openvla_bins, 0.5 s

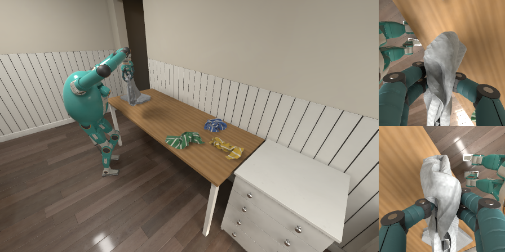R -585 -436 1513, -4 85 52, -97 8 -22, 5, tips 0 -12 144, 12 11 145, -12 10 145. L -627 -538 1671, -4 86 51, 97 -8 21, 3, tips 0 8 143, 12 -12 146, -12 -11 146. Base. Camera 1666, 5 -85 -52

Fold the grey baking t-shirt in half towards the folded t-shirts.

128 128 128 128 128 128 0 128 128 128 128 128 128 128 128 128 128 128 128 128 128 128 0 128 128 128 128 128 128 128 128 128 151 101 132
